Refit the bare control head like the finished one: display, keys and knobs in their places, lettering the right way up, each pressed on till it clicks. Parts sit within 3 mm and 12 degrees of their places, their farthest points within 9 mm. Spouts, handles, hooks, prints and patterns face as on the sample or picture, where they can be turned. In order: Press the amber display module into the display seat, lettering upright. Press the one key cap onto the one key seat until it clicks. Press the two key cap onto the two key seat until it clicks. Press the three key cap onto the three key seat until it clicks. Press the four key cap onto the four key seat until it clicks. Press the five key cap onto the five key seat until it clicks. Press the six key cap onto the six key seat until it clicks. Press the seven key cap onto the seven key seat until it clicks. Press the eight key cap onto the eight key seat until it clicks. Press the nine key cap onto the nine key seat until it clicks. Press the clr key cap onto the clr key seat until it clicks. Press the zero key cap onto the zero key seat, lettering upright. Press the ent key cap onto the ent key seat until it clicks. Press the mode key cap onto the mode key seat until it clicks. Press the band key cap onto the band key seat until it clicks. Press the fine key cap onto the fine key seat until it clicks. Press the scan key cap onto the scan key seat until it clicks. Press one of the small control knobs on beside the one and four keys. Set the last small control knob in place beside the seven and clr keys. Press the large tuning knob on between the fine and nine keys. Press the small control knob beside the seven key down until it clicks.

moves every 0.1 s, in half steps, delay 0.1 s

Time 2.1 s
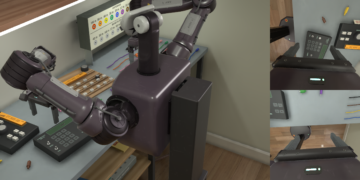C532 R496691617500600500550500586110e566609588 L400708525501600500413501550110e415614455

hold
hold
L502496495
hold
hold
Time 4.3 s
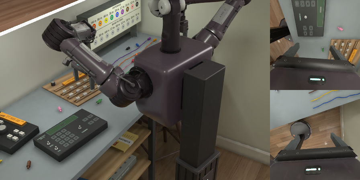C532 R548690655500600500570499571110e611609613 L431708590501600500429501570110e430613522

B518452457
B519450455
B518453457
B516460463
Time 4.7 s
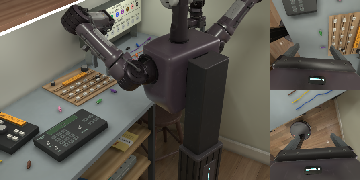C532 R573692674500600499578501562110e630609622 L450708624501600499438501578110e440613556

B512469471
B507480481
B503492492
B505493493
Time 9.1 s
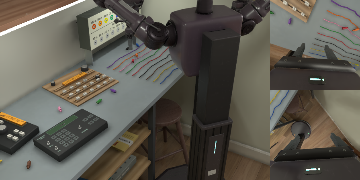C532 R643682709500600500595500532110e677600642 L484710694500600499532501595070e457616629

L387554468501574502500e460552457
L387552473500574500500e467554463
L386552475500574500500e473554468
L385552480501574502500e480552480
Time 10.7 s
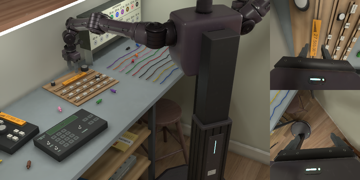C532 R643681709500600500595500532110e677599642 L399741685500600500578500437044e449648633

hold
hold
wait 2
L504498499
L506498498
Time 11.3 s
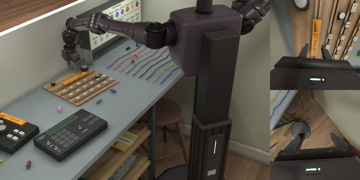C532 R643681709500600500595500532110e677599642 L398741685500600500577500436044e449648633

hold
hold
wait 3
L504500499
L504504500
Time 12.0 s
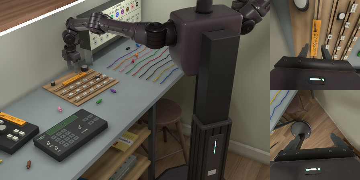C532 R643681709500600500595500532110e677599642 L399741685500600500577500436044e449648633

L504512500
L504522499e508526510
L504532499498502501500
L503538497
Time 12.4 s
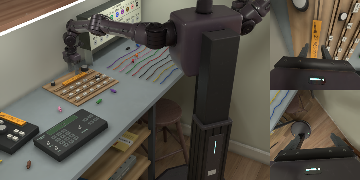C532 R643682709500600500595500532110e677599642 L399746685500600500577500436044e449650634

L502536499
L501532497
L503522497
L503512497
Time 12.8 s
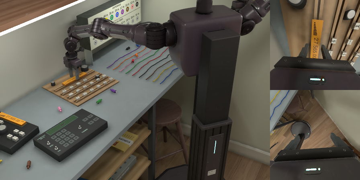C532 R643681709500600500595500532110e677600642 L399753686500600499576499436044e451656637

L503504497
hold
hold
L503498497501500502460
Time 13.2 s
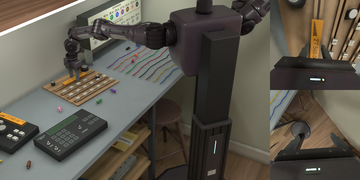C532 R643681709500600500595500532110e677600641 L399755686500600499576499436044e452658637

L503498497501500502460
L504496499502500499460
hold
L501498497500500500468
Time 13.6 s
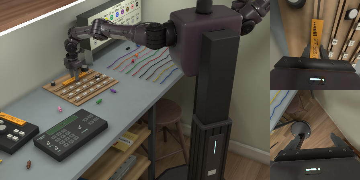C532 R643681709500600500595500532110e677600642 L399755686500600500577500436031e451657636

hold
hold
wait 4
L504492499
L503484497
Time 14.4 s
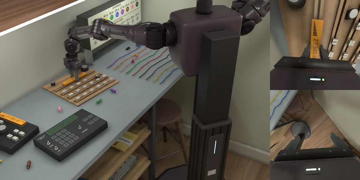C532 R643681709500600500595500532110e677600642 L399755686500600500576500436031e451657637

L503468497500498500500
L504452494500496500500
L504444483503488501500
L503444469503476503500
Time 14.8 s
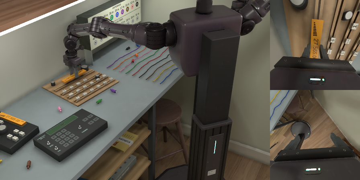C532 R642681709500600500595500532110e677600641 L399749686500600500577500437031e450653635

L503456447505456502500
L504470426507438502500
L504482404509422501500
L507486388511412500500
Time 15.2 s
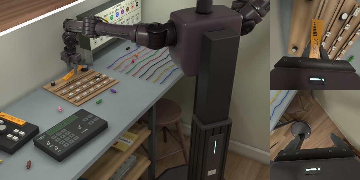C532 R643681709500600500595500532110e677600641 L399739675497600503594504465031e443647615

L507488379511410500500
L508490375510408498500
L509494372509408495500
L510496374508408493500
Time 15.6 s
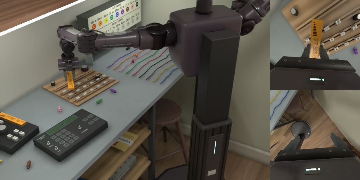C532 R642681709500600500595500532110e677600642 L400737649493599508594504533031e443652582

L508500375508408493500e543520404
R504500499 L507500373507410491500e544492414
L508500370505410490500e546468425
L509500372503408490500e547452437
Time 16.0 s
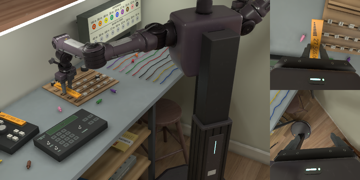C532 R642681709500600500595500532110e676600642 L401737620493599510550495587031e453655559

L510504374501408491500e545446449
L508506375500410489500e540462459
L507506379498410490500e532480471
L508506388496412491500e526486477
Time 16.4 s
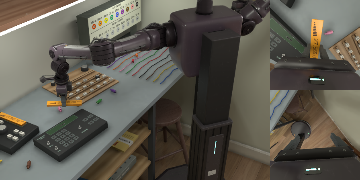C532 R643682709500600500595500532110e676600642 L402738592495600507481493598031e463646547

L508508405495424491500e518494485
L509506428493440494500e507492495
L506506455495460498500e504488499
L503506475497478499500e499492503
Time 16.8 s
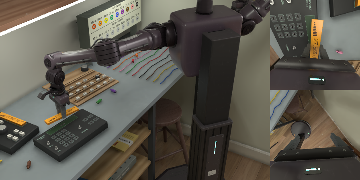C532 R643681709500600500595500532110e676599642 L403740571499600502430499571031e467643543

L502510489499490498500e497496503
L503514497e495502504
L502510499
hold
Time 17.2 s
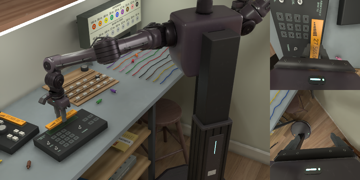C532 R643681709500600500595500532110e676599642 L404743568501600500422500563031e466642544

L502498499
L504498499
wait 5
L502498499
hold
L501500502
L499506503
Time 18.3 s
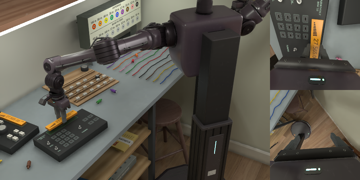C532 R643681709500600500595500532110e676599642 L403743568500600500422500563031e466643544

L501512502
L502514499
L503512497
L502510499
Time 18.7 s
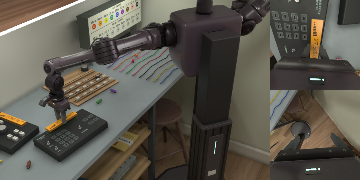C532 R642681709500600500595500532110e676599642 L403746568501600500423500563031e465644545

L502512499
L502516499
L502520499
L502522499500500500500
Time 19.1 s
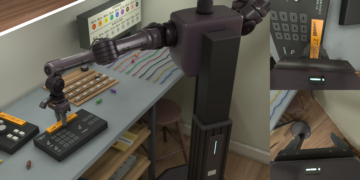C532 R643681709500600500595500532110e676599642 L403748568500600500422500563031e464644546

L502518499
L502518499
hold
hold
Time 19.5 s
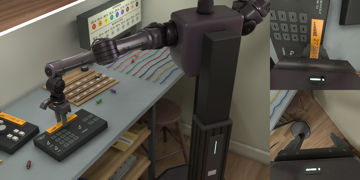C532 R643682709500600500595500532110e676599642 L403749568499600500422499563031e464645546

L502512499
L502508499500500500500
L502502499
L502498499501500502510
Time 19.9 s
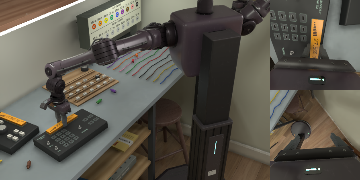C532 R643682709500600500595500532110e676600642 L403749568499600500422500563031e464644546

hold
hold
hold
hold
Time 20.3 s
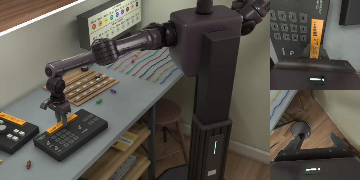C532 R643681709500600500595500532110e676600642 L403749568499600500422499563036e465644545

L504498499500500500500
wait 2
L502494499
L502488499
L504478500
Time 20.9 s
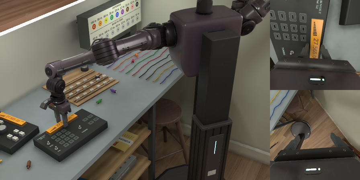C532 R643681709500600500595500532110e676599642 L403749568499600500422499563041e465644545

L505472509500500500482
L509476524503500501500
L514482542505500502500e506508493
L519486566505500502500
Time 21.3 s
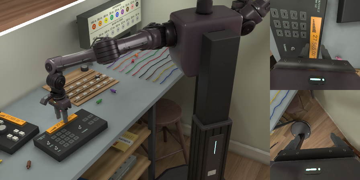C532 R643681709500600500595500532110e676599642 L404745570499600500422499563041e466642544

L525488589505500502500
L530490606504500500500
L532490618504500500500e476516520
L536492621504502500500e468518529
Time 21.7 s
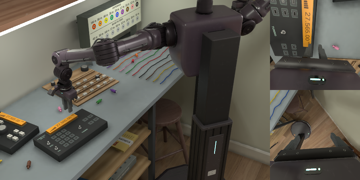C532 R643681709500600500595500532110e676599642 L409742590497600505422495563023e465644545

L534492622e462516536
L535496619503500501500e456516553
L536498621e453516561
L535498619e452516570
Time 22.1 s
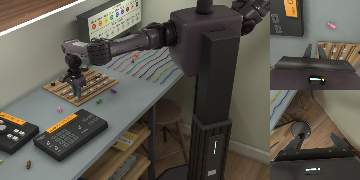C532 R643682709500600500595500532110e676600642 L416741617497600507423493563023e456648554

L535498619
L535502619497500499500
L535504619
L535506619497502499500
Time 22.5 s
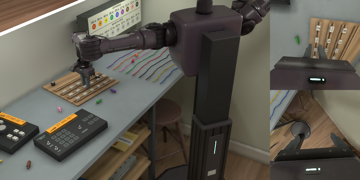C532 R643681709500600500595500532110e676599642 L424741644497600506423494563023e446652573

L535508613495502498500
L532508601495500498500
L529508587495500498500
L521514565e503508580
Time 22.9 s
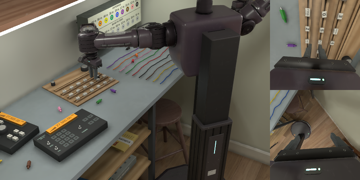C532 R643681709500600500595500532110e677600642 L431743667499600503423497564023e441655598

L514520542497500499500e506504555
L508520521
L503516507
L500508500
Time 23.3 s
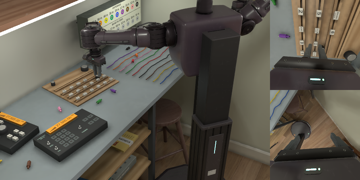C532 R643682709500600500595500532110e677600641 L435747681500600500423500564023e442657611

L501502497
hold
hold
hold
hold
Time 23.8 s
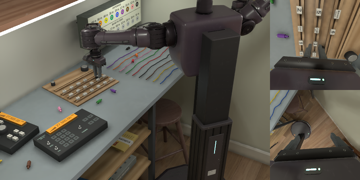C532 R643681709500600500595500532110e677600642 L435748681500600500423500564023e442658611

L499498498
L499500498
hold
L501498497
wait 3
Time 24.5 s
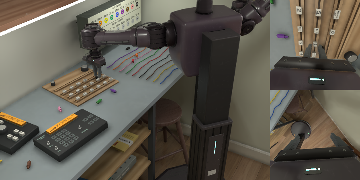C532 R643681709500600500595500532110e677600642 L435748681500600500423500564023e442658611

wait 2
L502502499
L502506499
L501514497500502500500
L501520497
L502522499
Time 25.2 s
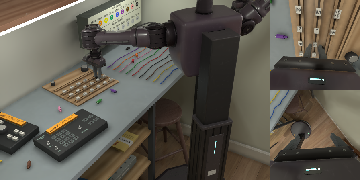C532 R643681709500600500595500532110e677600642 L435750681500600500423500564023e442658612

L502520499
L499512498
hold
hold
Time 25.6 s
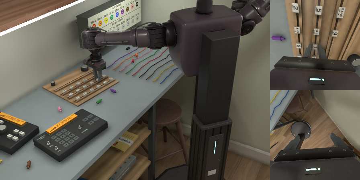C532 R643681709500600500595500532110e677600642 L435755681500600500424500564023e443660613

L504498499500500500477
hold
hold
hold
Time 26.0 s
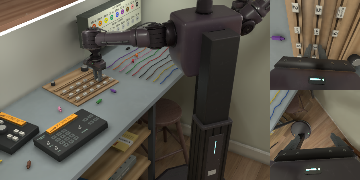C532 R643681709500600500595500532110e677600642 L435755681500600500424500564021e443660613

hold
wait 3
L501494497
L501486497
L499470498
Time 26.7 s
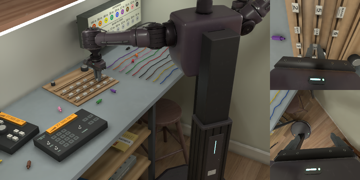C532 R643681709500600500595500532110e677600642 L435754681500600500424500564015e443660613

L500454494501500502500
L498446484
L493448471503500501500
L487462449507500502500
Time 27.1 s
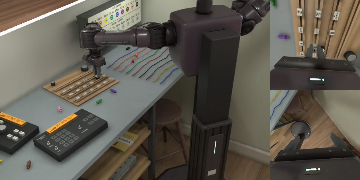C532 R643681709500600500595500532110e677600642 L434746680499600500424499564015e442657609

L481474428507500502500
L475482407507500502500
L470488389510500503500
L469490379510500503500
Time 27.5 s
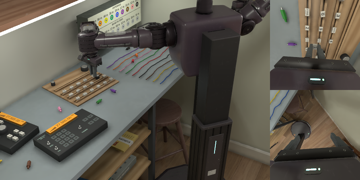C532 R643681709500600500595500532110e677600641 L431740668498600505424495564015e442654590

L469490375507498502500
L468492373e545488395
L468494373503500501500e553496405
L469496375
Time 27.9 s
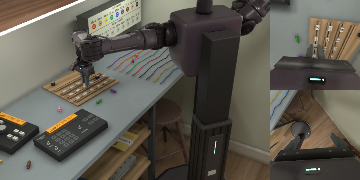C532 R643681709500600500595500532110e676600642 L422737637496599511423490563015e450650563

L468496373
L468498371
L468500371
L468502371497498499500e538488466
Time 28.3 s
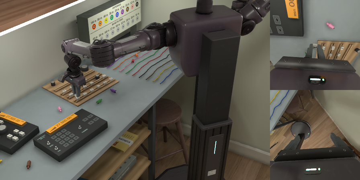C532 R643681709500600500595500532110e676599642 L415737613496599512423489563015e463647547

L468502371496498500500e531490475
L468504373496500500500e523490483
L470506372493500498500
L472508376491498499500
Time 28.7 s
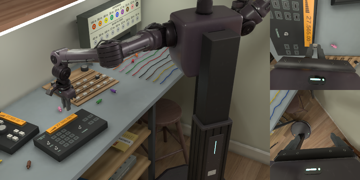C532 R643681709500600500595500532110e676600642 L407738580497599510423491563015e470644541

L472508382490498497500
L476508398492500497500
L481508417493500498500
L488504440493500498500
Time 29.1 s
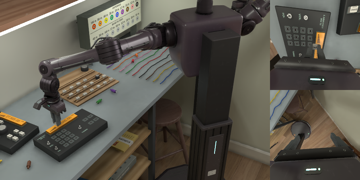C532 R643681709500600500595500532110e676599642 L401740557499600504422496563015e468642543

L494502462494500500500
L499506481
L500510494
L501510497
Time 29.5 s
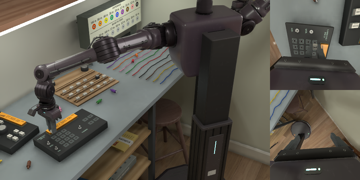C532 R643681709500600500595500532110e676599642 L398742545500600500422500563015e466641544

L502508499
L502502499500500500500
hold
hold
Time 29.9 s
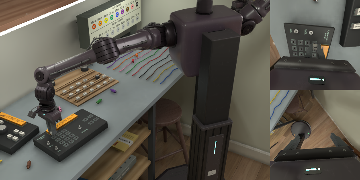C532 R642681709500600500595500532110e676599642 L397744545500600500422500563015e465642545

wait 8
L503498501
hold
hold
hold
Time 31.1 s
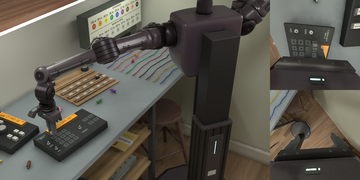C532 R643681709500600500595500532110e676599642 L397744545500600500422500563015e465642545

L504498499
hold
L504504500
L504510500e501510497
L504512499e499516498
L502512499e498508501
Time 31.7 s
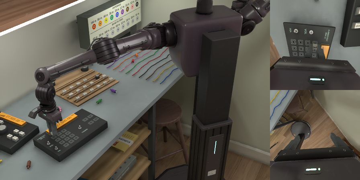C532 R643681709500600500595500532110e676600642 L398745545500600500422500563015e465643545

L502512499e495506504
L504512499
L502514499
L503516501
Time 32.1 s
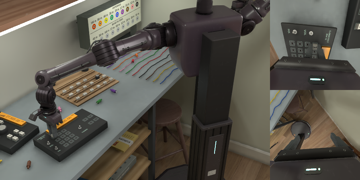C532 R643681709500600500595500532110e676599642 L398748545500600500422500563015e465645545

L503516501
L503520501
L503522501
hold
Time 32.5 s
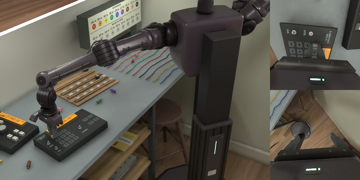C532 R643682709500600500595500532110e676599642 L398749545499600500422499563016e464646545

hold
hold
hold
L503512501
L502508499
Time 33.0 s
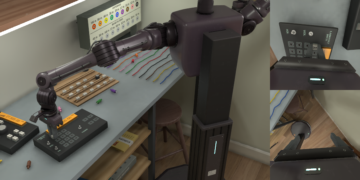C532 R643682709500600500595500532110e676600642 L398750545499600500422499563015e464646545

L502502499500500500500
L502498499500500500510
L502498499500500500505
hold
